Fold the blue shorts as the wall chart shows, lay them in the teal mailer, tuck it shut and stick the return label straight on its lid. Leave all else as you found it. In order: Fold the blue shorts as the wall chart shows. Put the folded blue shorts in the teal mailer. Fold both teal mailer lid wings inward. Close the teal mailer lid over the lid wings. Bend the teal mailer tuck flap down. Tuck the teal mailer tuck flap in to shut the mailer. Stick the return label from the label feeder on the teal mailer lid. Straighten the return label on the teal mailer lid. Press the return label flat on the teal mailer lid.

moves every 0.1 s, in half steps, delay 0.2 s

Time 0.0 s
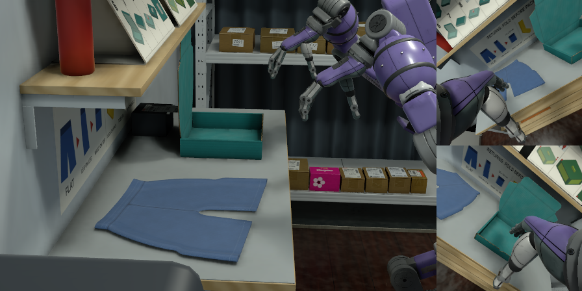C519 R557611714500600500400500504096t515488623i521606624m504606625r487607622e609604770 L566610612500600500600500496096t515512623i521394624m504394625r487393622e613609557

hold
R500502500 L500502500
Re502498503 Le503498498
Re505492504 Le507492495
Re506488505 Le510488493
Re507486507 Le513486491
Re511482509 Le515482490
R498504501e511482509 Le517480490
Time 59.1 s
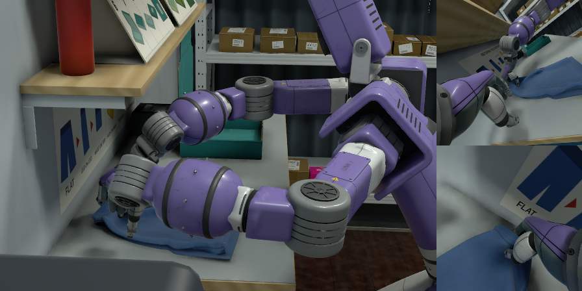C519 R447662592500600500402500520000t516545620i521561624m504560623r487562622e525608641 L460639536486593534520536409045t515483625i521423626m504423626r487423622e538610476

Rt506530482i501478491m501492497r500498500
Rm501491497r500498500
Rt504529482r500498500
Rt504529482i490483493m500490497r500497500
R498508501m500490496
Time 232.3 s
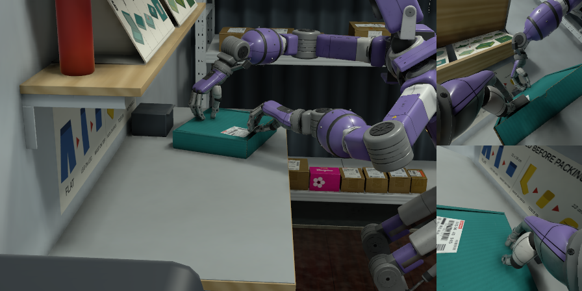C519 R496649741501600495410498457020t515529624i521564625m504563625r487565621e576604800 L531647704439567542555574462000t515458624i521448625m504447624r487451621e598626604

L497492502
Rm499505502 L497492502
L497492502501500502500
Rm499505503 L497490502
L497490502501500502500
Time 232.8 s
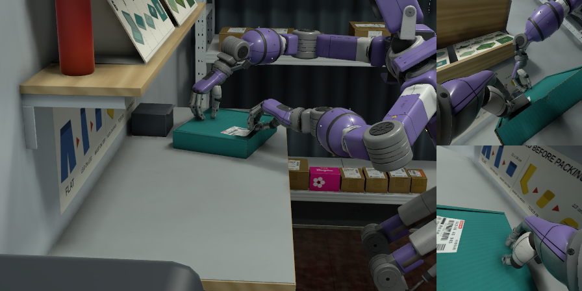C519 R496649741501600495410499457020t515529624i521564625m504564625r487565621e576604800 L531645705438567542555575462000t516458624i522448625m504447624r488452621e598625604

L497490502501500502500
L497490502501500502500
L497490502501500502500
Rm500506503 L497490502501500502500
L497490502501500502500t501487495m501505498
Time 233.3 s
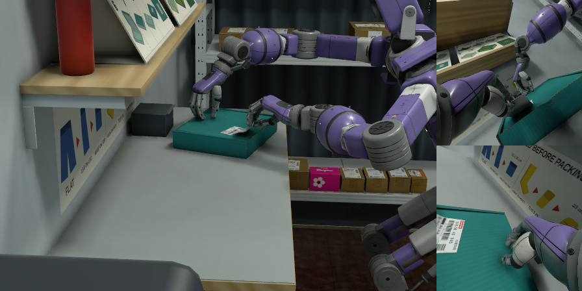C519 R496649741501600495410499457020t515529624i521564625m504564625r487565621e576604800 L530642705437565543554576463000t516458624i522448625m504447624r488452621e597625604

L498492501501500502500
hold
hold
Rm499507503
Lt501483493i498511495m500505497
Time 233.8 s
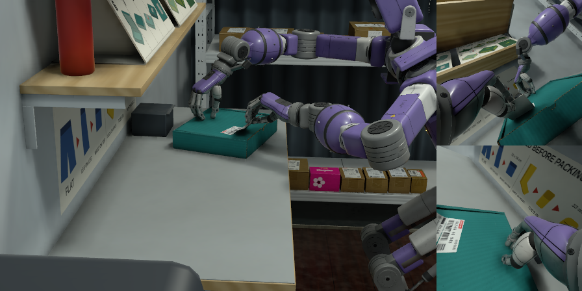C519 R496649741501600495410499457020t515529624i521564625m504564625r487565621e576604800 L529641706436564543553577464000t516459624i522448625m505447624r488452621e597625604

L500498500t502477489i498515493m500507496r501502499
R500512503 L498498504499500498500t502476489m500508496
L496498505t503476489
R501508504 L495500503498500497500
R502502503 L495500503
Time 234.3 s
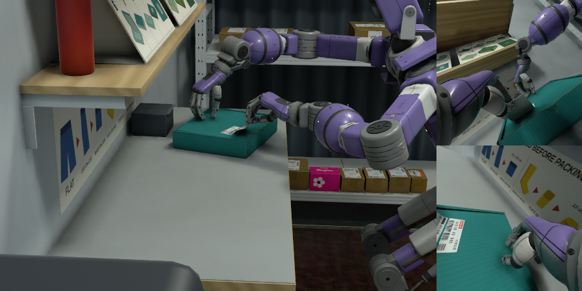C519 R496649741501600495410499457020t515529624i521564625m504564625r487565621e576604800 L529640706437565543553576464000t514458623i518448625m504448624r488454620e596625605

R501496502m500507503 L493500505498500497500
R503494500 L493500505
R508494497m500503501 L493500505499500496500
R521494492m500496498 L495498503498500494500
R534494489m500494497 L495498503
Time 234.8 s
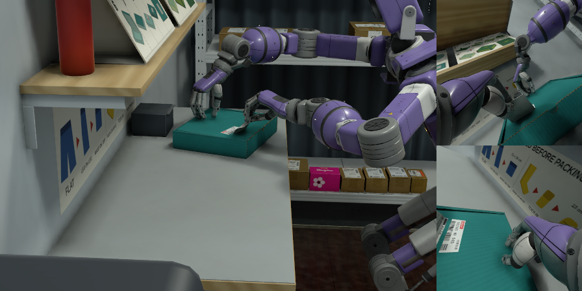C519 R497647741502600495410500457023t515529624i521564625m504571628r487565621e577604800 L528639707438567542555574462000t514458623i518448625m504448624r488454620e594624606

R541496488 L493498505498500497500
R542498487 L493496505497500495500
R542500487 L493496505
R536500489 L495498503498500497500
R535502490 L495496503498500497500
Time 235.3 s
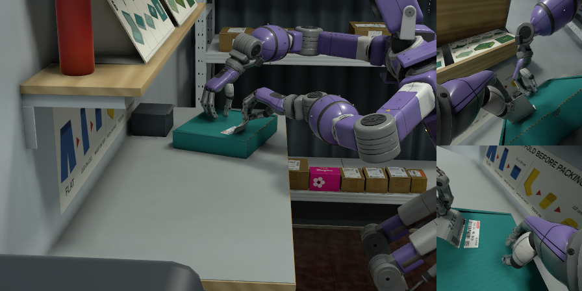C519 R507647738502600495410500457020t515529624i521564625m504565625r487565621e580603806 L526638708441570540558571461000t514458623i518448625m504448624r488454620e592622607

R532502490 L493496505497500495500
R526504492 L493496505497500495500
R520506493 L493494505498500497500t503477489i501516493m501509495
R514508495 L493494505498500497500
R505508497 L493494505498500497500i498514493r500499500
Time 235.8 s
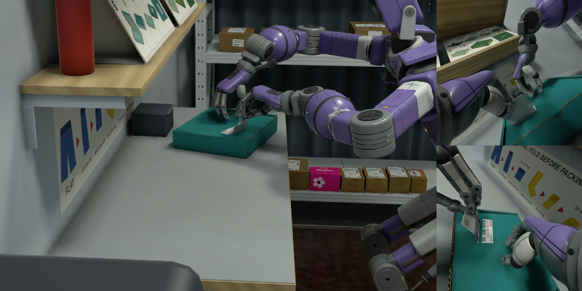C519 R515647735502600495410500457020t515529624i521564625m504565625r487565621e582603808 L525637709444573538560568459000t515458624i521448625m504448624r488454620e589619608

R502506499 Li493512494m501506496
hold
L500498500500500500500t498484493i500511495m500505497r499499501
Lt497486494r499498501
L500500500i498511496r500499501
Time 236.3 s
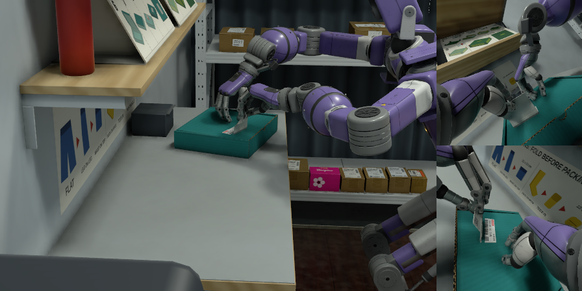C519 R516648735502600495410500457020t515529624i521564625m504565625r487565621e582603809 L524637710445575538562567458000t518458623i522448625m504449623r488453620e588618609

R500502500 Lm501505498
R502506499
R502512499
R500514500
R502518499
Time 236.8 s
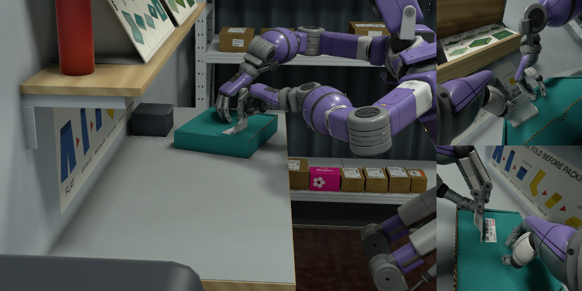C519 R516649735502600495410500457020t515529624i521564625m504564625r487565621e582604809 L524637710445574538561567458000t517458624i522448625m504449624r488452621e588618609

R503520500
Ri500501500
R503522500
Rm501501502
R502524499
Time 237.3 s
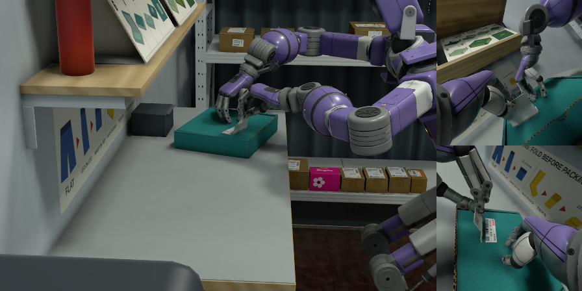C519 R516649735501600495410499457020t515528624i521564625m504563624r487565621e582604809 L524637710445574538561567458000t517458624i522448625m504449624r488452621e588618609

Rt500501501
R503524500
Rm500502503
R503524500
Rm500503502
hold
Rm500504502 Lt496485494i498511495r500501500
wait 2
Rt501501499m500504502 L499498498
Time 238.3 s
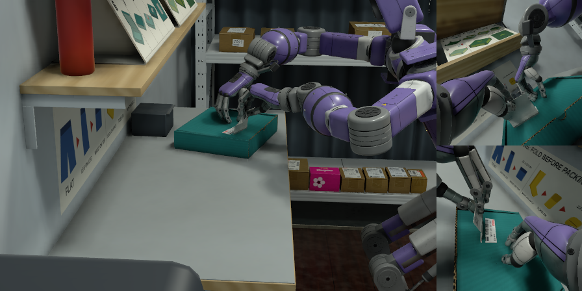C519 R516649735501600495410499457020t515529625i521564625m504563625r487565621e582604808 L524637710445574538561567458000t517459624i522448625m504449624r488452621e588618609

L499496498
L499496498
Rt501502500m500505503 L499496498t497482492i498512494m501506496r500501499
L500498500t496485494i498511495m501505497
L500496500e499490498
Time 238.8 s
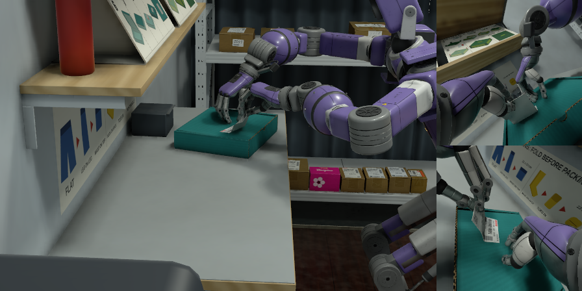C519 R516649735501600495410499457020t515529624i521564625m504563624r487565621e582604809 L524636709445574538561567458000t516458624i522448625m504449624r488453621e588618608

Rm500506503 L497496500499500498500r500499500
L497498500
Rt501502500m500506504 L497498500
L497496500
L497496500t498484493
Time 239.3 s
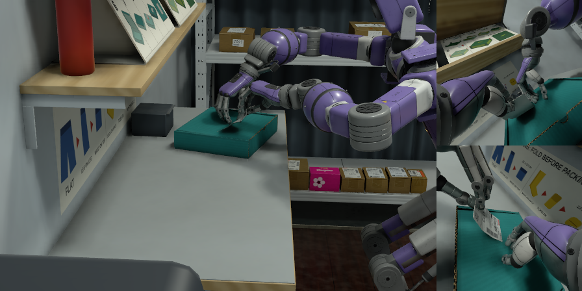C519 R516649735501600495410499457020t515529624i521564625m504564625r487565621e582604809 L525635709445575537562566458000t515459624i521448625m505448624r488453620e588616608

L498496501501500502500
Rm500507504 L498494501t498483493i499512495m500506497
L497494500
L497494500501500502500t498482492i499513494m500507496
Rm499508504 L496494501502500503500t499481492
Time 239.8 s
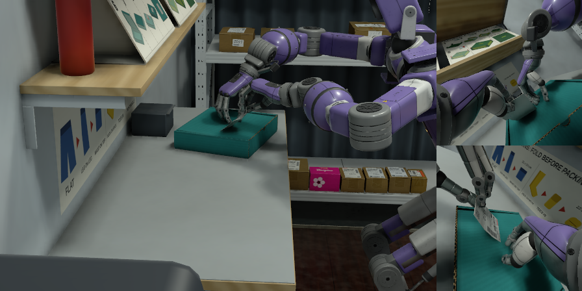C519 R516649735501600495410498457020t515529625i521564625m504563625r487565621e582604809 L525633709444574538561567458000t515458624i520448625m505448624r488453620e588615608

L496496501i500514494
L494496502502500503500t500480491
Rm500509504 L495494503502500503500
L497494502504500502500t500479491i501515493m500507496
L496492501503500505500
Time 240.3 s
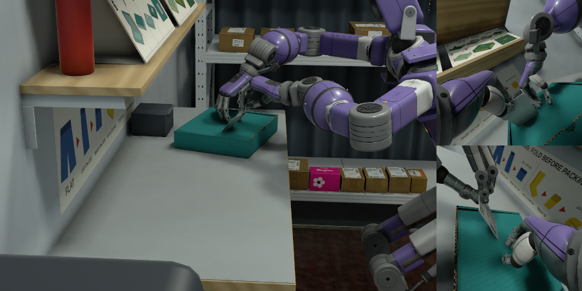C519 R516649735501600495410498457020t514529625i521564625m504563625r487565621e582604809 L524631710442572539559570459000t515458624i519448625m505448623r488453620e588616608

Rt502502499 L496492501503500505500t500478490m500508496
Rm500509504 L496492501503500505500i497513494
L496492501503500505500
Rt500500501m500510504 L496492501503500505500
Rt499498501m500511505 L497492502505500507500i500515493
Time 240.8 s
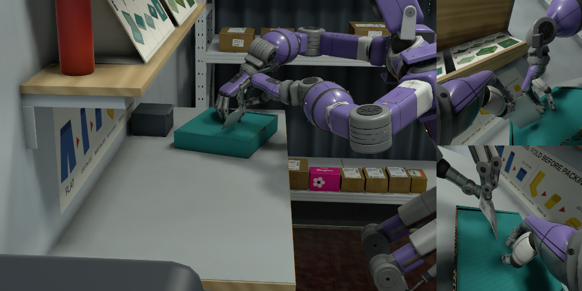C519 R516649735500600495410498457017t516531624i521564625m504563624r487565621e582604809 L523628710439568541556573462000t514458624i519449625m505448624r488453620e588617608

L497492502503500505500
Rt498497500 L497496500502500503500
L497500500t503478490i502516492
Rt498496501m500512505
hold
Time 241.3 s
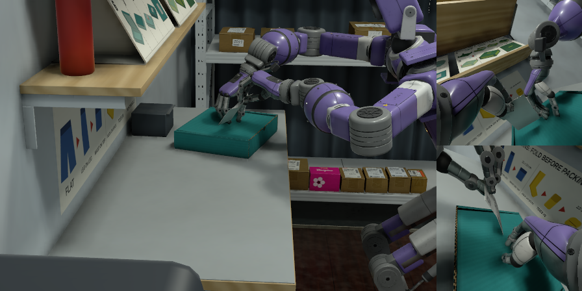C519 R516649735500600495410498457018t516531624i521564625m504563625r487565621e582604809 L523626710437564543553577464000t513458624i518449625m505448624r488453620e589619608

Lt502477490i499514493m500509495
Rt498496501
Rm500513505
Rt498495501 L497502500t504477490i503517492
hold
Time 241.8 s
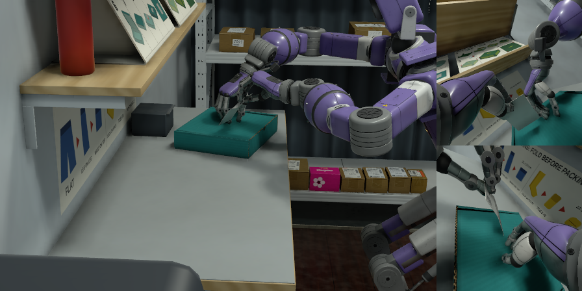C519 R516649735501600495410498457018t516531624i521564625m504563625r487565621e582604809 L523626710437564543553577464000t513458624i517448624m504448624r488453620e589619608

hold
R501522502t498494501m500514505 Li501516493
R501518502
R501516502
R500512500t498495500
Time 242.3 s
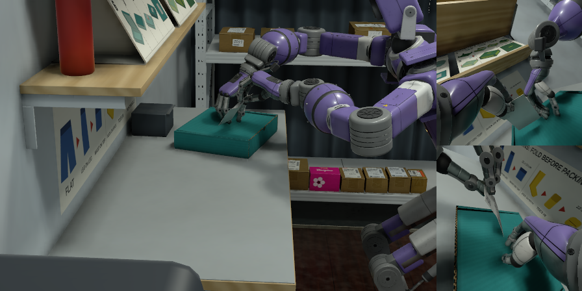C519 R516649735501600495410499457019t515530624i521564625m504564625r487565621e582604809 L523626710437564543553577464000t514458624i519449625m504448624r488453620e589619608

R500510500m500514505
R500506500t500499500 L497500500
R500504500t501503500
R499502498t502504500
R497500500m500510503
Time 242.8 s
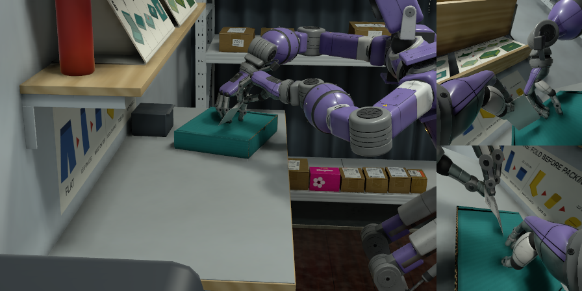C519 R516649735502600495410499457025t514526625i521564625m504567627r487565621e582603809 L523626710437564543553577464000t514458624i519449625m504448624r488453620e589619608

R498498501m500507502 L500500500
R499498506t500501500m500503501
R500496510m499500500
R497494517m500497499 L500500503
R497492524498500501500m500492497 L498498504500498500500
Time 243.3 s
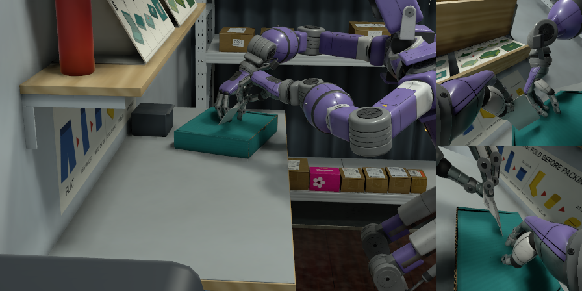C519 R516648736502600495410500457025t515529625i521564625m504574629r487565621e582603809 L523626710437564543553577464000t514458624i519449625m504448624r488453620e589618608

R496492532m500492497 L496498508
R495494535498500501500m500494497 L496500512501496502500
R493496539 L496502512501496502500
R494496541500502503500 L496500515501496502500
R494496541 L494498516501496502500t504477490i500515493e483502517
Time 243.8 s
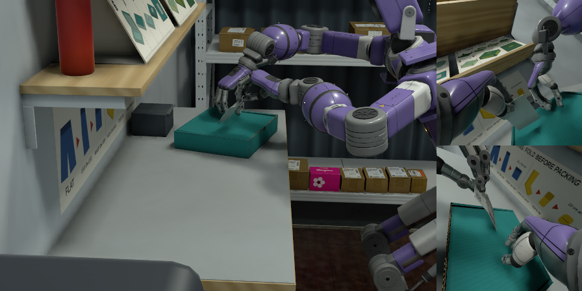C519 R515646744501600494410499457020t515529625i521564625m504565625r487565621e586603814 L522626712435564542554577465000t514458624i519449625m504448624r488453620e586620611

R493498539500502503500 L495500518501496502500e483504517
R492498537500502503500 L494502519501496502500e482506520
R493500535500502503500 L493502517501494502500
R490498539500504503500 L495500518501494502500
R490500541500504503500 L495500518501496502500
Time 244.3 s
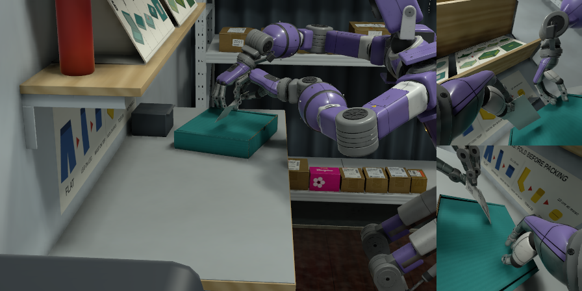C519 R513645754498600493409496459020t515529625i521564625m504565625r487565621e591604819 L520626717432562540554578469000t514458624i520449625m504448624r488453620e582621616

R489500540500502503500 L494500516500496503500
R489500540500502503500 L494502516500496503500
R488500535500502503500 L495504518501496502500
R489500532500504503500 L495504518501496502500
R492500527 L495502518
